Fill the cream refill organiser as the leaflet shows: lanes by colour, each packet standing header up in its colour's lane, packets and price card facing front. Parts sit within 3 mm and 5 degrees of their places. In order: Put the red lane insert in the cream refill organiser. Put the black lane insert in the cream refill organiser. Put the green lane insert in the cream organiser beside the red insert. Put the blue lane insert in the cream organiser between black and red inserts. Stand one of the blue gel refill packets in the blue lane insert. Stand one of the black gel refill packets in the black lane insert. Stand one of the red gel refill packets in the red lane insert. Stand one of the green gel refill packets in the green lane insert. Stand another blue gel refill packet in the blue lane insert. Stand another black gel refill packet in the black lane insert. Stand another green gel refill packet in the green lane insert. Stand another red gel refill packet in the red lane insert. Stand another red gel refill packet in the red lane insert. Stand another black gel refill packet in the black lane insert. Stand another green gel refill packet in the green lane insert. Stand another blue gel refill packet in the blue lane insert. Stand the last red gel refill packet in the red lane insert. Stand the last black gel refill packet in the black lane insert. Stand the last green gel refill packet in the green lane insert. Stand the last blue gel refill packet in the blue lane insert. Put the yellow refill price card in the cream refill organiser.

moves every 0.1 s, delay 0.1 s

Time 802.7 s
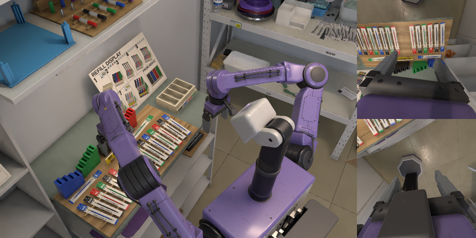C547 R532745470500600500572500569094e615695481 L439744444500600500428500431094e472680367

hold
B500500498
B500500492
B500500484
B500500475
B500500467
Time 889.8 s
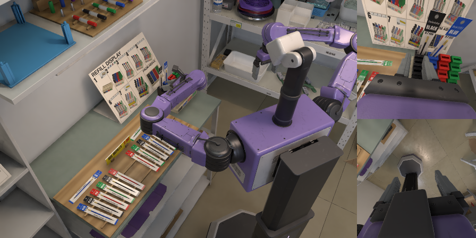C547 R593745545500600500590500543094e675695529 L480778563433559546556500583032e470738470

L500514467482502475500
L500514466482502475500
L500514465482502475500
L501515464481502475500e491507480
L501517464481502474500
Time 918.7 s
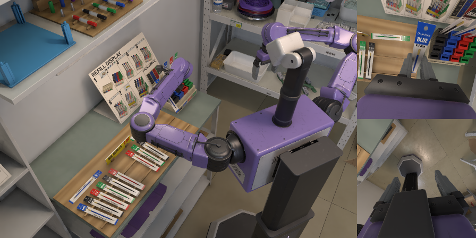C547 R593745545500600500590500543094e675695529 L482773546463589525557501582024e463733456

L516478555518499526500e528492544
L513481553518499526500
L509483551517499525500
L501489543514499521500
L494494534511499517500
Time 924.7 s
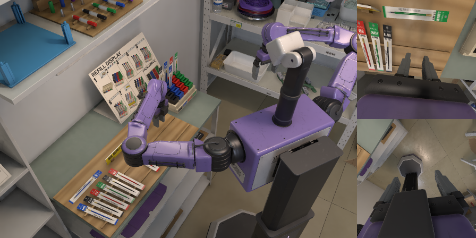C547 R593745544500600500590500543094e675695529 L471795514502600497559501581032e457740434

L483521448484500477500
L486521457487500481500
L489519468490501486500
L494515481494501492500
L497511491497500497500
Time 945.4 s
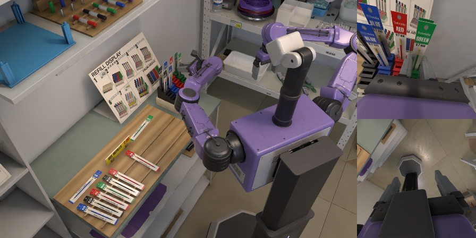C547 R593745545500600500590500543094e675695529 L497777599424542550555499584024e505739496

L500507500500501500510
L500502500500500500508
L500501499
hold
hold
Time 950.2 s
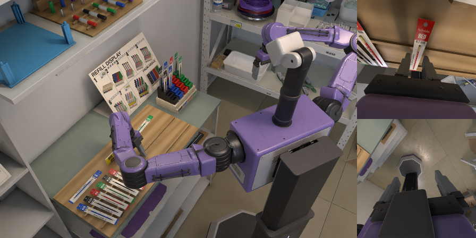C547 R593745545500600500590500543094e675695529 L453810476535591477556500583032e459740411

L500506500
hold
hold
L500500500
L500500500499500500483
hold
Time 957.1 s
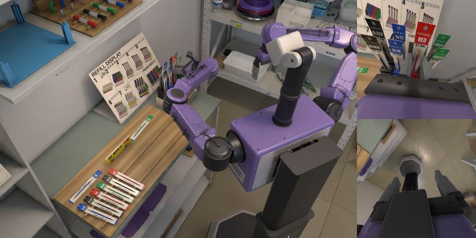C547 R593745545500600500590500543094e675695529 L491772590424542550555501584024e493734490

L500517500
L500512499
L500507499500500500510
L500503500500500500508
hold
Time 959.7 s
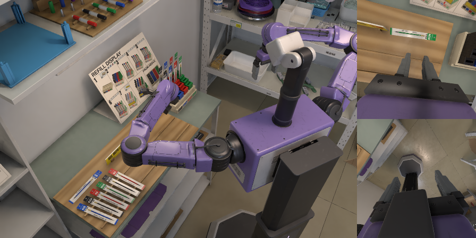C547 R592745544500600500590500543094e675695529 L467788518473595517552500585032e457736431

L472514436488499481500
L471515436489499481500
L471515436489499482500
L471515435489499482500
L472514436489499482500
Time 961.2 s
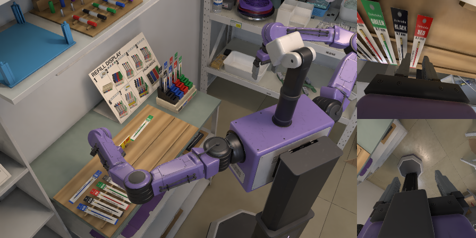C547 R593745545500600500590500543094e675695529 L437807452537591479550500587032e464739396

hold
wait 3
L500501500
L500502500
L500505500
L500507500
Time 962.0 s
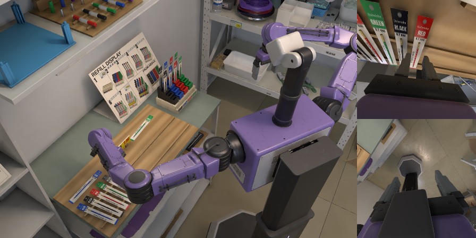C547 R593745545500600500590500543094e675695529 L437808452537591479550500587032e464739397

L500509500
L500510500
L500508500
L500506499
hold
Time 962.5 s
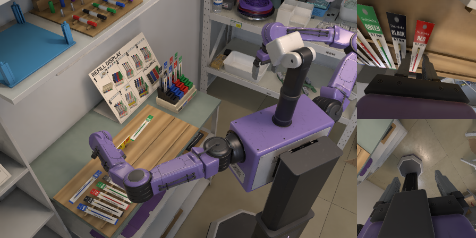C547 R593745545500600500590500543094e675695529 L437812452537591479550500587032e464739398

hold
hold
L500500501500500500483
hold
hold
hold
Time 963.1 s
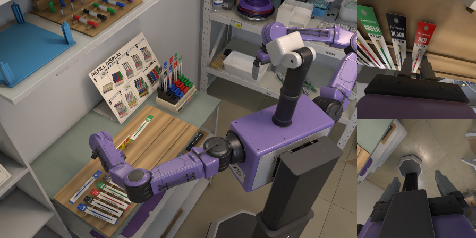C547 R593745545500600500590500543094e675695529 L437812452537591479550500587024e463739398

L500497500
L500493500
L500489500
L500486499
L501485499
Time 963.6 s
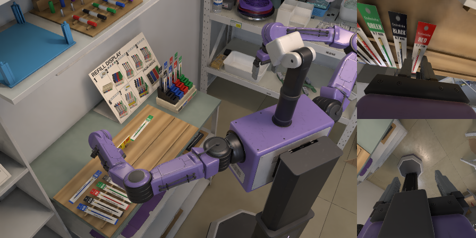C547 R593745545500600500590500543094e675695529 L437809452537591479550500587024e464739397

L501486500
L500490501
L500495500
hold
hold
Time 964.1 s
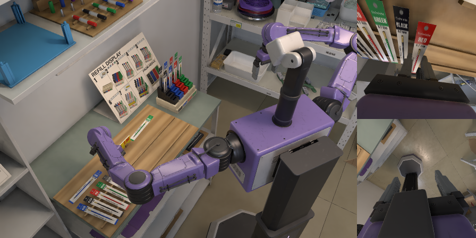C547 R593745545500600500590500543094e675695529 L437805452537591479550500587024e464739396

L503497506501500502500
L507494513502500504500
L513490526504501508500
L518486537506501510500
L524481548509501513500
L528477555510500515500
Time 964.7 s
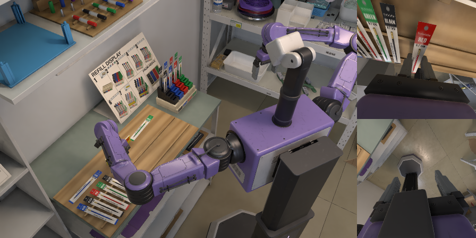C547 R592745544500600500590500543094e675695529 L441801460528594483551501586024e464739396

L530476559511500517500
L530475560511501517500
L530475560511501517500
Re500500500 L529475560510501517500e489496536
L529475560511501517500
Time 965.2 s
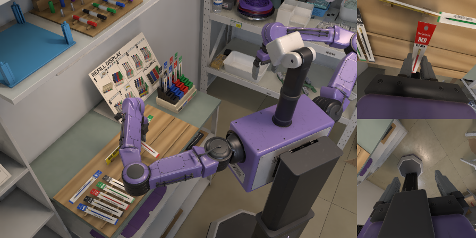C547 R593745544500600500590500543094e675695529 L455790487502600498551500586024e461737404

L530475560511501516500
L530475561511501517500
L530478561511501517500
L531482562511501518500
L531484562511501518500
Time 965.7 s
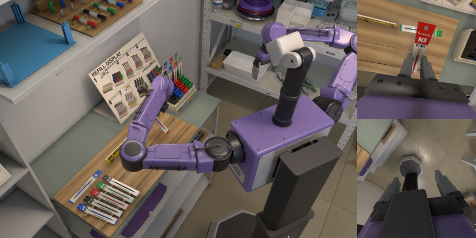C547 R592745544500600500590500543094e675695529 L469779516475596515552500585024e457734428

L532486562512501518500
L532487563512501517500
L532488563512501517500
L532488563511501518500e532491562
L532487563512501518500e538494560
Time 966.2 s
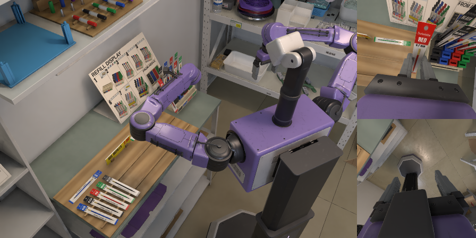C547 R593745545500600500590500543094e675695529 L484772545450581532553500585024e464729458

L532487563512502518500
L528488561512502518500
L522491557511501518500
L511495548510501515500
L501498539509501513500
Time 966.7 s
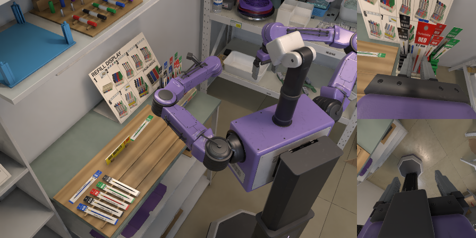C547 R593745545500600500590500543094e675695529 L498767574431557545554500584024e484727484

L492501525506501509500
L489502514504501506500
L490503506
hold
hold
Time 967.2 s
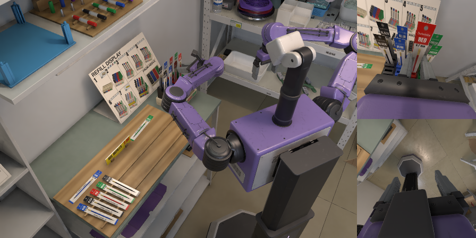C547 R593745545500600500590500543094e675695529 L497767586425543551556499583024e492730489

hold
hold
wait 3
L500501500
L501504500
L501506500
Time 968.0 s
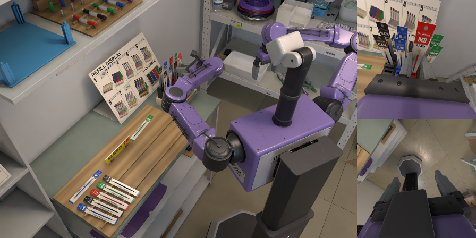C547 R593745545500600500590500543094e675695529 L496767586425542551556500583024e491730489

L501507499
L501507499
L501506499
L500505500
hold
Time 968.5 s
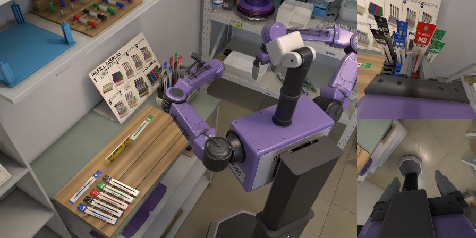C547 R593745545500600500590500543094e675695529 L497770586425542551556500583024e492731490

hold
hold
L500502500
L500505500
L499510500
L499515500
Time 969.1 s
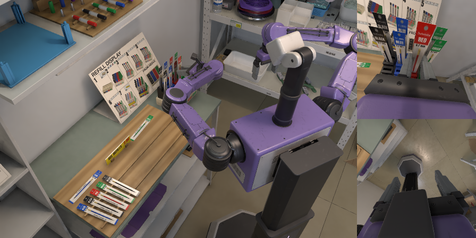C547 R593745545500600500590500543094e675695529 L497772586425542550556500583024e492732490

L499520500
L500523500
L500522500
L500518500
L500512500
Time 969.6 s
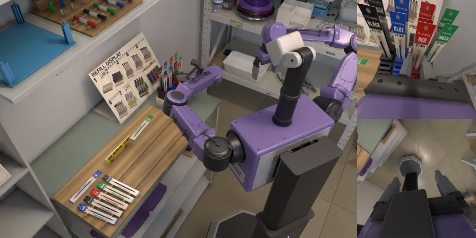C547 R593745545500600500590500543094e675695529 L496781586425542550555500583024e493737490

L500506500500500500510
L500503500500500500508
hold
hold
hold
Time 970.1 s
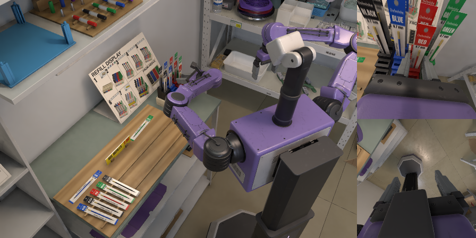C547 R593745545500600500590500543094e675695529 L496784586425542551556500583032e493739491

hold
L503499498
L506498495
L510498490
L511498484499500498500
L506499474497499495500
L498500464495499492500
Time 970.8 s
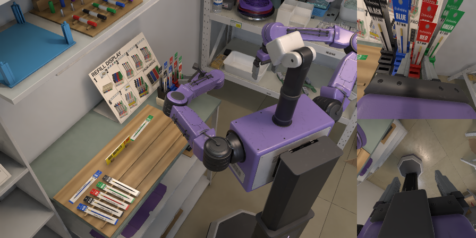C547 R593745545500600500590500543094e675695529 L499784583425543550556500583032e492737490

L486503453492499488500
L476505446490499485500e453498458
L469506441489498483500
L467507439488498483500
L467506438488498482500
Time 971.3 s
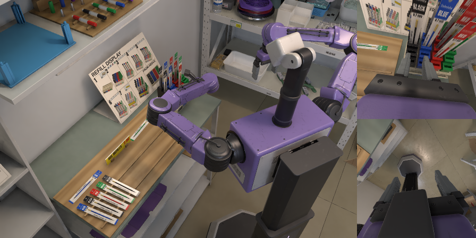C547 R593745545500600500590500543094e675696529 L493785561435562543555499584032e475735475

L468506438488498482500
L468506438488498482500
L468506438488499482500
L467506438488499482500
L468506438488499482500
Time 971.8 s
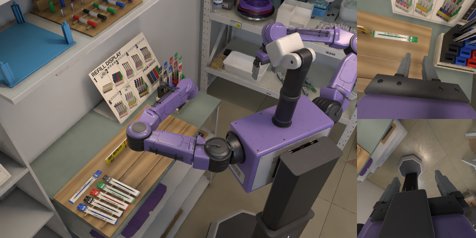C547 R593745545500600500590500543094e675696529 L478788532455585528553499585032e459736445

L468507438488498482500
L469508438489498482500
L468510438490498483500
L469512438490499483500
L469512438489499483500
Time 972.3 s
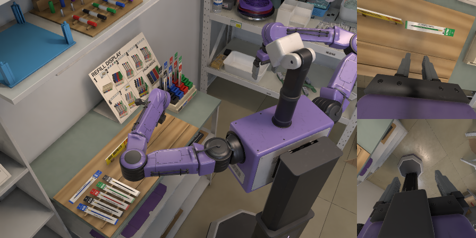C547 R593745545500600500590500543094e675696529 L463791503481597512551499586032e458738414

L469512439489499483500e513499461
L468512439490499483500e512498467
L468512439490499483500e511498473
L469512439490498483500e509500479
L469511440490498484500e506500486
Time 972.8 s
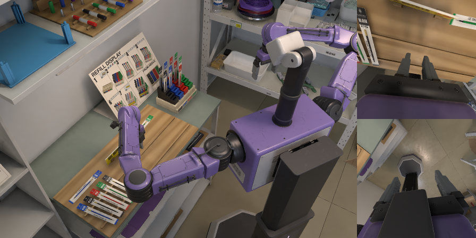C547 R593745545500600500590500543094e675695529 L448797475508600496550499587032e464738396

L470511442490499484500e504499491
L472512446491499485500e501499497
L477513455493499488500e499499501
L483514466494499491500e498500503
L490512480e497501504
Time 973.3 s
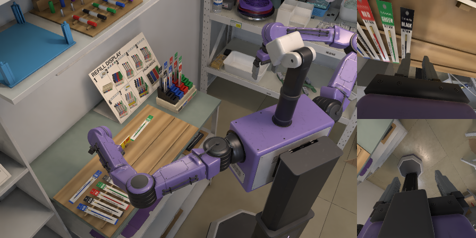C547 R592745544500600500590500543094e675695529 L435803449533593483548499588032e466738392

L495510491e498501503
L498505498499501500500e499500501
L499502499e499500502
Le499500501
hold
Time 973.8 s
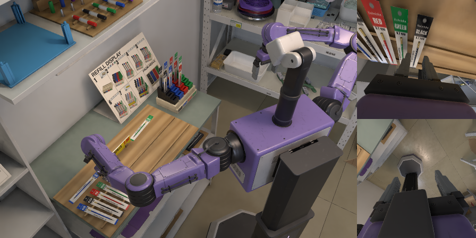C547 R593745545500600500590500543094e675695529 L432807444537591480548500588032e466738393

L500500500
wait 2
L500501500
L500503500
L500505500
L501507500
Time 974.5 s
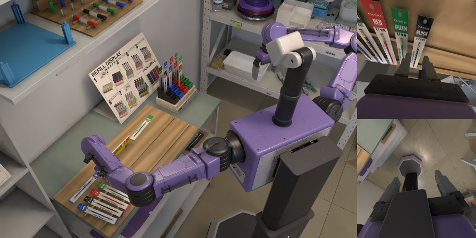C547 R593745545500600500590500543094e675695529 L432808444537591479548500588032e466738394

L501509500
L500510500
L500508500
L500506501
hold
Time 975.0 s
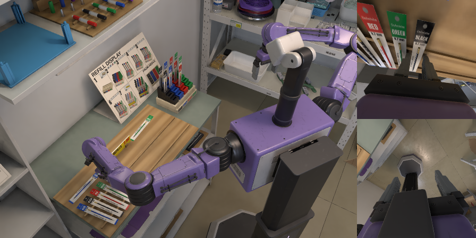C547 R593745545500600500590500543094e675695529 L432812444537591479548500588032e465738394

L500501500
hold
L500500500500500500483
L500500500
hold
hold
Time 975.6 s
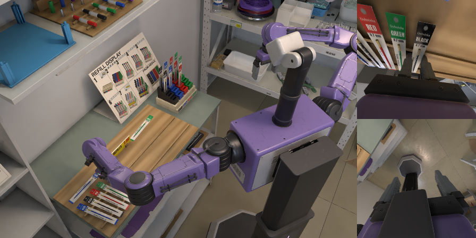C547 R593745545500600500590500543094e675695529 L432812444537591479548500588024e465738395

L500498500
L500494500
L500489500
L501485500
L501484500
L500486500
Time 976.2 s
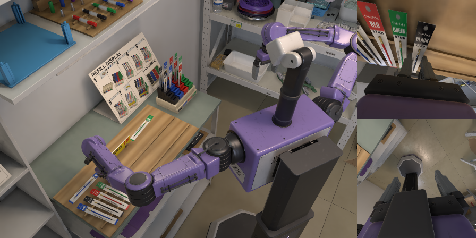C547 R592745545500600500590500543094e675695529 L432809444537591480548500588024e465738394

L500490500
hold
hold
hold
L503497505501500502500
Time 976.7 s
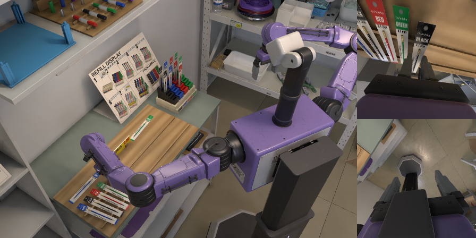C547 R593745545500600500590500543094e675695529 L432805444537591479548500588024e466738393

L507494513502500504500
L513489525505500508500
L518484537507500511500
L523479548509501515500
L526475555510501517500
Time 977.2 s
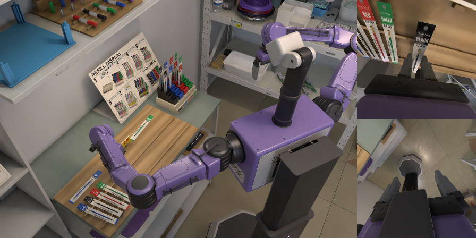C547 R592745544500600500590500543094e675695529 L437800454526595485548500588024e467738391

L528473559511501518500
L529473560511501518500
L529473560511501518500
L528473559511501519500
L528473559512502519500
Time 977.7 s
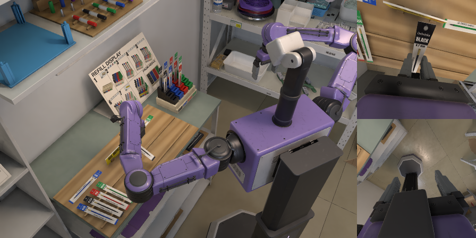C547 R593745545500600500590500543094e675695529 L450788482496600502550501587024e464738397

L529473560512502519500
L530476561512501518500e486494549
L530479562512501519500e489495557
L531483563512501519500e492496560
L531485563512502519500e498496566
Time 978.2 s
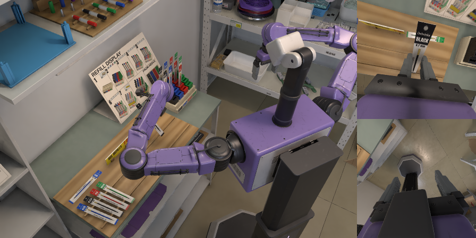C547 R593745544500600500590500543094e675695529 L464776510466592520551500586024e458735417

L531486563513502519500e504493567
L531486564513502520500e510490568
L532486564513501520500e518489571
L532486563512501520500
L528488561512502519500
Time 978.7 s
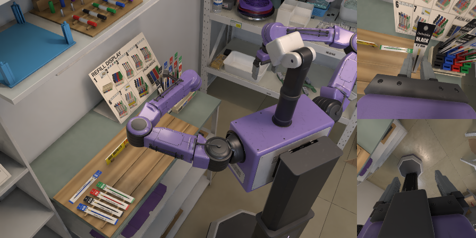C547 R593745544500600500590500543094e675695529 L479769540441571537553500585024e460731449

L521490558512502519500
L510494549511502517500
L501498539509501514500
L493501525506501509500
L490503514503500506500
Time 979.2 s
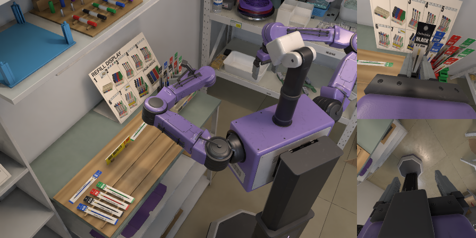C547 R593745545500600500590500543094e675695529 L486766564426546549555500584024e473728473

L491503506
hold
L497501500500500500500
hold
hold
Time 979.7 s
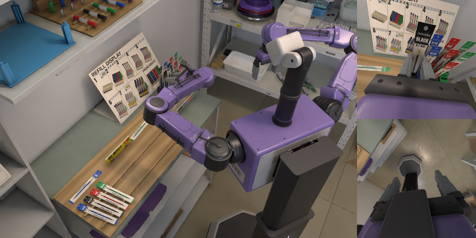C547 R593745545500600500590500543094e675695529 L484767567424542550555500583024e474730474

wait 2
L500501500
L501502500
L501504500
L501506499
L500507499
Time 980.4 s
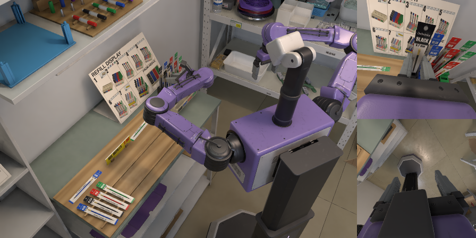C547 R593745545500600500590500543094e675695529 L484768567424542550555500584024e474730474

L500507499
L500505500
L500504500
hold
hold
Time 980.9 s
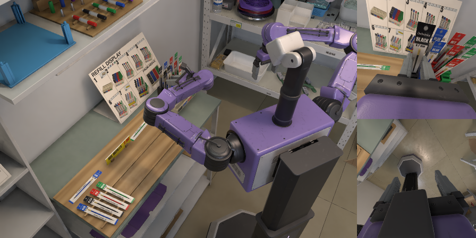C547 R593745545500600500590500543094e675695529 L484770566424543550555500584024e474731474

hold
L500502500
L500505500
L499510500
L499515500
L499521500
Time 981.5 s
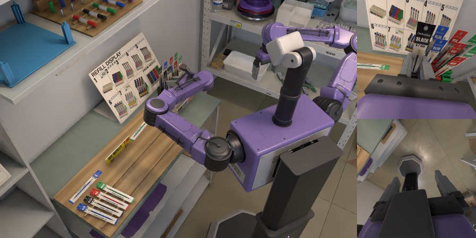C547 R593745545500600500590500543094e675695529 L484772567424542550555500584024e474732475

L500523500
L500522500
L501518500
L501512500
L500507500500500500510
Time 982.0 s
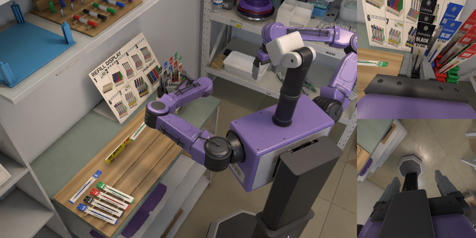C547 R593745545500600500590500543094e675695529 L483782567424542550555500584024e475737476

L500503500500500500508
hold
hold
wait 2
L502499498
L505498495
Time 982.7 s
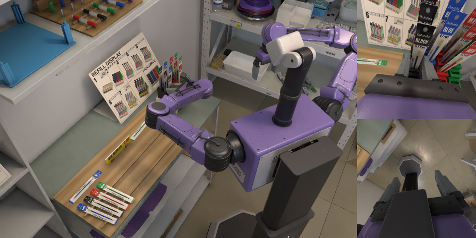C547 R593745545500600500590500543094e675695529 L484784567424542550555500584032e475738476

L509498490
L511498484499500498500
L507499474497500495500e489499487
Re500499499 L499501464494499491500e481499475
L486504453491499487500
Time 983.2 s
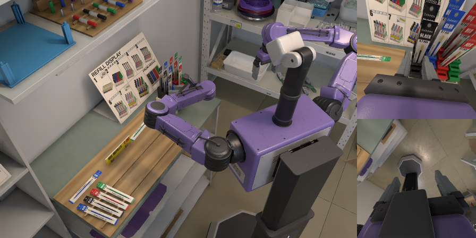C547 R593745545500600500590500543094e675695529 L487783561426545549555500583032e473736474

L477506445490498484500
L470507440489498482500
L468507438488498480500
L468507438487498480500
L468507438487498480500
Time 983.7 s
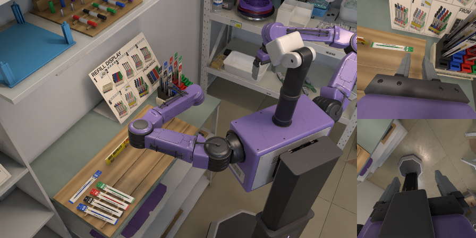C547 R592745545500600500590500543094e675695529 L477786536439569539554499584032e460737448

L468507438487498480500
L468506438487498480500
L469507438488498480500
L469508438488498480500
L469509438489498481500
